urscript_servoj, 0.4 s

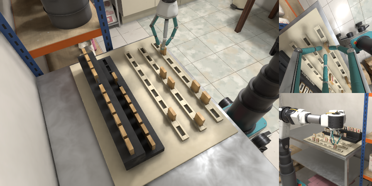R joints 116 86 -120 124 -95 81 98, 373 -347 899, 7 0 -100, -49 87 -3, 28, tips 0 -20 199, 18 10 200, -18 10 199. Torso joints 337. Base. Camera 749 209 1457, -23 -53 -81, -89 46 -5
servoj([2.0317, 1.5002, -2.0884, 2.1571, -1.6494, 1.4123, 1.7104])
rq_move(214)
set_thumb([0.000, -0.020, 0.199])
set_index([0.018, 0.010, 0.200])
set_middle([-0.018, 0.010, 0.199])
set_torso([0.337])
set_base([0.000, 0.000, 0.0000])

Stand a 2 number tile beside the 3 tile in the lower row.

servoj([1.9991, 1.4935, -2.1027, 2.1499, -1.6740, 1.3733, 1.7211])
rq_move(237)
set_thumb([0.000, -0.012, 0.199])
set_index([0.010, 0.006, 0.200])
set_middle([-0.012, 0.007, 0.199])
